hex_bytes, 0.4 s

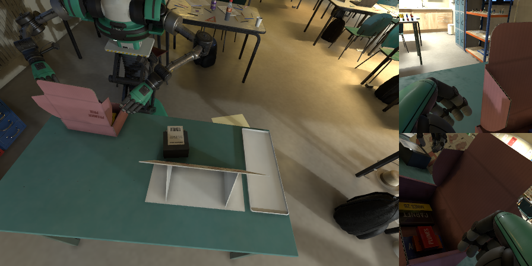R -592 634 691, 24 95 -21, 61 -31 -73, 26, tips 15 26 124, 21 67 125, 4 67 125, -12 67 121, -27 70 109. L -262 597 604, -67 74 -3, 18 20 96, 32, tips 16 -25 124, 21 -71 125, 4 -73 125, -13 -71 122, -27 -73 109. Base. Camera 1557, 10 78 62, 99 -13 0

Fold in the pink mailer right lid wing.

68371371E765948B50A667FC7D97FF80382580180081E80080081980080181E8007FF9DB7AA795577AB2C197ED85281D80081281380083380E8008388007FF836800800800800
